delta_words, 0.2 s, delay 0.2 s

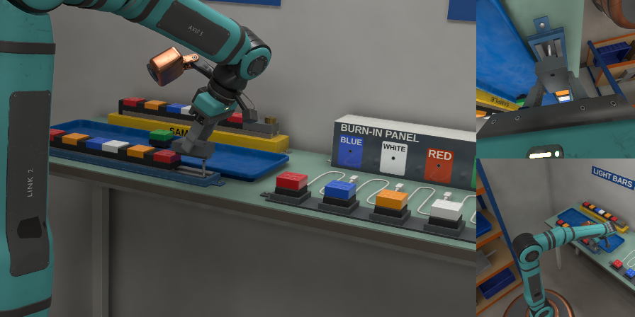R -73 372 1478, -42 88 21, -45 0 -89, 45. Camera 453, 1 26 97, 100 -5 0

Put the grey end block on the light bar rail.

R down 19 near 1 close 10
